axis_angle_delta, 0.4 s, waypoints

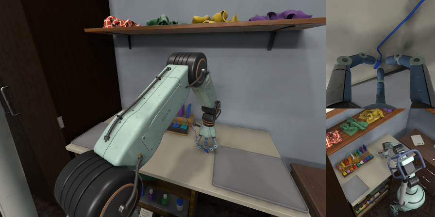R 569 -149 16, -1 0 -100, 56 -83 -1, 26, tips 0 -21 133, 18 10 133, -18 10 133. Base. Camera -150 -185 551, 85 35 -40, 38 -93 0

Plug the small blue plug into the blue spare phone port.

position: 0.2 -0.1 -1.6; rotation: 0.00 0.00 1.00 4.5; gripper: 1.3; thumb: 0.0 0.5 -0.3; index: -0.8 -0.5 -0.4; middle: 0.8 -0.5 -0.4
base: 0.0 0.0 0.0
